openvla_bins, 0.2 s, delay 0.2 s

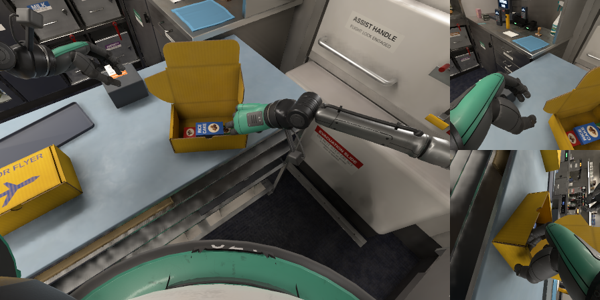R 57 -70 634, -3 -8 100, -99 13 -2, 30, tips 15 25 125, 23 69 125, 6 69 125, -10 40 66, -21 39 59. L -274 -189 541, 64 33 69, 13 85 -52, 34, tips 15 -23 125, 24 -71 125, 7 -71 125, -10 -40 66, -21 -39 60. Base. Head 4 56. Camera 557, 0 -54 -84

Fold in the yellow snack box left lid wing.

128 128 129 127 128 128 79 128 128 128 128 128 128 128 128 128 128 128 128 128 128 128 128 128 128 128 128 128 90 128 128 128 128 128 128 128 128 128 128 128 128 128 128 128 128 128 128 128 128
